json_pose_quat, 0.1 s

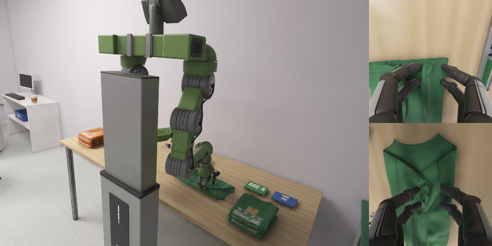R 314 -161 41, 30 -2 -96, -95 6 -30, 40, tips 19 -28 147, 18 28 146, -18 28 147, -18 -28 147. L 417 122 32, 30 -2 -95, 95 -6 30, 41, tips 18 28 146, 18 -28 146, -18 -28 146, -18 29 146. Base. Camera -673 -700 733, 77 57 -29, 61 -79 6
{"right": {"position": [0.314, -0.161, 0.041], "rotation": [0.102, -0.678, 0.720, -0.110], "gripper": 0.040, "thumb": [0.019, -0.028, 0.147], "index": [0.018, 0.028, 0.146], "middle": [-0.018, 0.028, 0.147], "ring": [-0.018, -0.028, 0.147]}, "left": {"position": [0.417, 0.122, 0.032], "rotation": [0.111, 0.720, 0.677, 0.104], "gripper": 0.041, "thumb": [0.018, 0.028, 0.146], "index": [0.018, -0.028, 0.146], "middle": [-0.018, -0.028, 0.146], "ring": [-0.018, 0.029, 0.146]}, "base": [0.000, 0.000, 0.000]}

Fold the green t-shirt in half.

{"right": {"position": [0.295, -0.161, 0.040], "rotation": [0.079, -0.681, 0.723, -0.083], "index": [0.018, 0.028, 0.147]}, "left": {"position": [0.398, 0.123, 0.032], "rotation": [0.085, 0.724, 0.681, 0.076], "thumb": [0.018, 0.029, 0.146], "index": [0.018, -0.029, 0.146]}}
